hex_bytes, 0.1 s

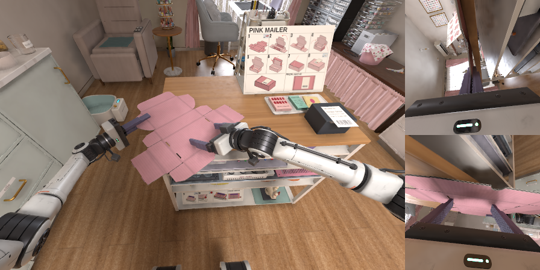R 11 462 423, -55 55 63, -75 0 -66, 116. L -241 471 527, 68 0 73, -5 100 5, 2. Base. Head -3 48. Camera 1182, 0 74 67, 100 0 0

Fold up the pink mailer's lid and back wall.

80080080080080080018580F75980181B7FF90BFFD800800800800800
